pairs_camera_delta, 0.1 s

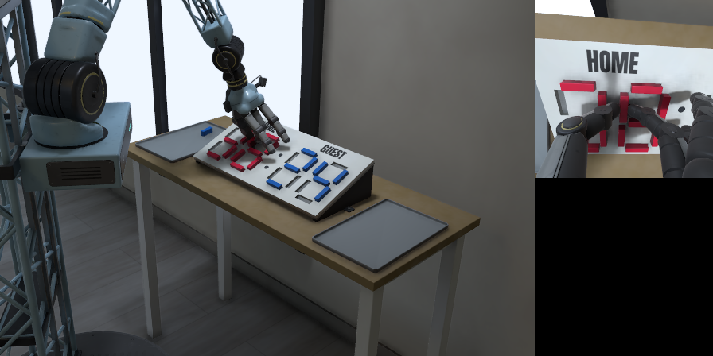R -42 -128 1953, 24 79 57, 67 29 -68, 11, tips 0 -18 175, 30 111 167, 0 16 177, -30 111 167. Base. Camera 822, 1 -90 -43

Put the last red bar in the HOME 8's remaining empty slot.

position x=+2 y=+1 z=+1 rotation rx=+0.7 ry=+0.3 rz=-0.6 grip=-11 thumb thumb_x=+0 thumb_y=+2 thumb_z=-1 index index_x=+0 index_y=+0 index_z=+0 middle middle_x=+0 middle_y=-3 middle_z=-1 ring ring_x=+0 ring_y=+0 ring_z=+0 | base forward=+0 left=+0 turn_left=+0.0
